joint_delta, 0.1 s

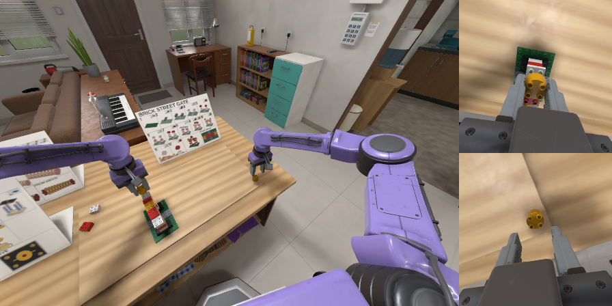R joints 104 47 58 90 -56 -83 54, 548 -269 86, 0 0 -100, 14 -99 0, 45. L joints 137 26 25 99 -28 -65 74, 523 225 164, 0 0 -100, 39 -92 0, 30. Torso joints 712. Base. Camera 129 -20 671, 69 -18 -70, -25 -97 0

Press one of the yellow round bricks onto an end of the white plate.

L501499499501502500503490 B500500500
